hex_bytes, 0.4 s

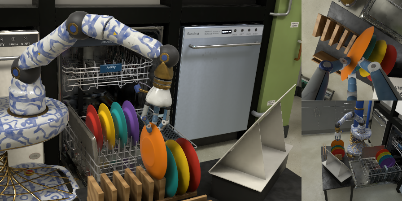R 44 562 1200, -12 99 -6, 89 13 44, 1, tips 0 -11 147, 6 5 146, -6 5 146. Base. Camera 1264, 2 36 93, 100 -6 0

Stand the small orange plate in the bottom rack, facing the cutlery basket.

BB68016D3800800800FEB800800800800800800800800800800800800
